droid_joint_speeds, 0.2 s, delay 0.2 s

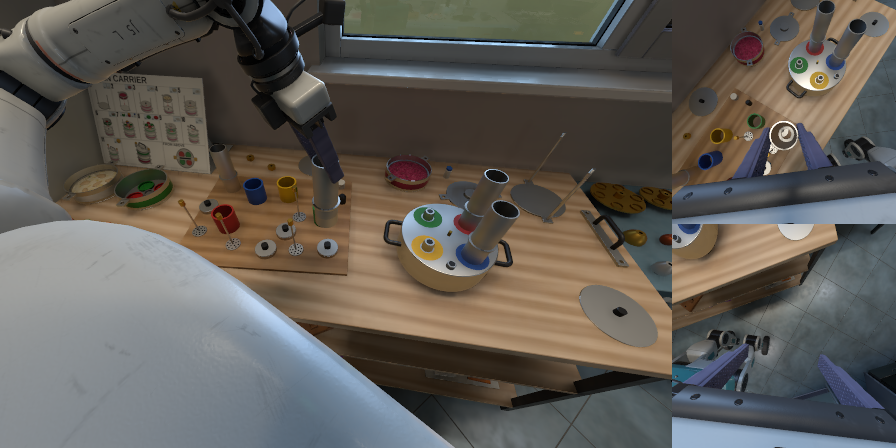R joints 18 108 8 132 -60 97 -138, 270 -349 305, 0 0 -100, 0 -100 0, 128. L joints 103 73 -79 126 -85 89 34, 420 276 296, 34 -12 -93, -33 -94 0, 47. Torso joints 373. Base. Head 36 49. Camera 134 46 559, 53 39 -75, 59 -81 0

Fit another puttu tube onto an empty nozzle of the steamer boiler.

[0.01, 0.00, 0.00, 0.00, 0.01, 0.01, 0.00, 0.00, -0.05, -0.80, -0.12, -0.43, -0.24, -0.07, 0.38, 0.71, -0.002, 0.000, 0.000, 0.00, 0.00, 0.00]
